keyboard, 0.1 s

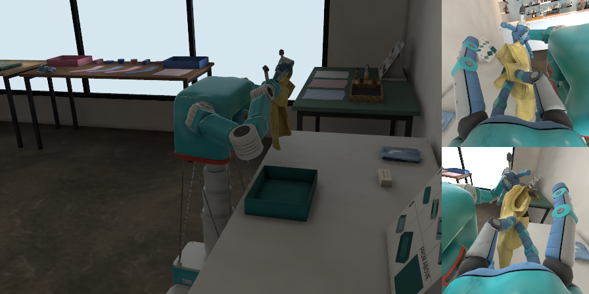R 212 431 1838, 34 5 94, 75 58 -31, 0, tips 0 -7 123, 76 0 122, 0 7 124, -76 0 122. L 267 430 2027, -20 6 -98, -80 -59 13, 0, tips 0 7 123, 75 0 122, 0 -7 125, -83 0 119. Base. Camera 781, -1 35 94, 100 4 0

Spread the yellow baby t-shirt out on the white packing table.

R> a2 w1 L> a2 w1 x1
